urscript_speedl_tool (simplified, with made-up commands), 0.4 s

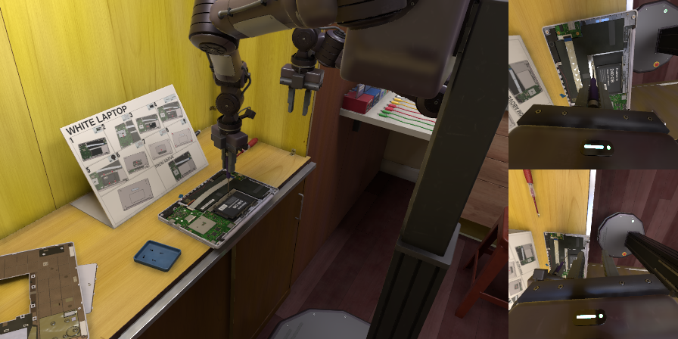R 149 454 1050, 0 100 1, 92 0 -38, 32. L -45 622 992, 0 100 -1, 69 0 -73, 15. Base. Camera 1501, 3 54 84, 100 -5 0

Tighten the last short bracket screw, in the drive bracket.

right: speedl(in_tool([0.000, 0.000, 0.000, 0.00, 0.00, 0.00]), a=5)
right: rq_move(181)
left: speedl(in_tool([0.000, 0.003, 0.001, -0.01, 0.00, -1.92]), a=5)
left: rq_move(255)
set_base([0.000, 0.000, 0.000])
